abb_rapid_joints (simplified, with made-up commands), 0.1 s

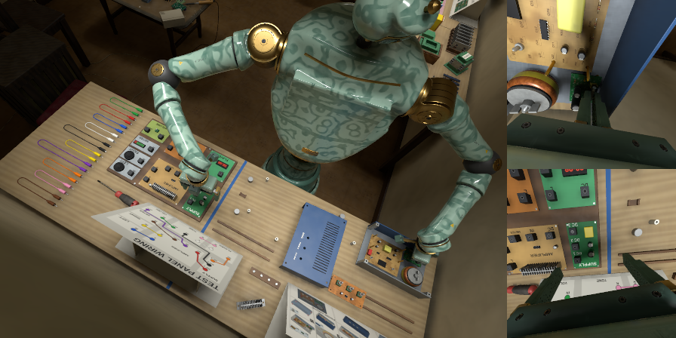R joints 56 62 -75 110 95 -93 75, 394 -313 130, 0 1 -100, 0 100 1, 110. L joints -6 62 -18 101 68 -98 134, 290 520 43, -8 35 -93, -98 14 14, 5. Torso joints 399. Base. Camera 691 -104 1034, -45 -7 -89, -33 94 10
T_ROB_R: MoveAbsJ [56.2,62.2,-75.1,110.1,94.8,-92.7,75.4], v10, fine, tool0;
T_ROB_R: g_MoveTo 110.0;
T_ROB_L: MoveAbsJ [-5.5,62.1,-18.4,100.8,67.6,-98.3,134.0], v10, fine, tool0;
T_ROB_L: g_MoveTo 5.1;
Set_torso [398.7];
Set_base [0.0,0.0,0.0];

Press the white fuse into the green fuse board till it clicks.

T_ROB_R: MoveAbsJ [56.2,62.1,-75.1,110.1,94.8,-92.8,75.5], v10, fine, tool0;
T_ROB_L: MoveAbsJ [-5.6,61.8,-18.5,100.3,67.1,-97.7,133.6], v20, fine, tool0;
T_ROB_L: g_MoveTo 0.1;
Set_base [0.0,0.2,0.0];
